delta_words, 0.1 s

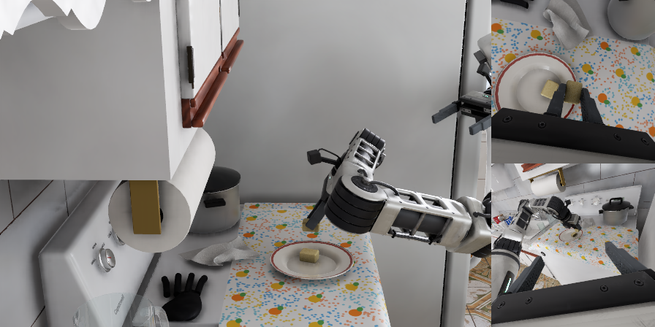R 488 449 1562, -84 28 -47, -48 1 88, 110. L 134 613 1385, -53 84 10, 18 -1 98, 27. Camera 694, -1 33 95, 100 2 0

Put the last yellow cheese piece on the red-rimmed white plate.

R right 0 tipaway 0 L left 6 near 50 cw 7 close 4
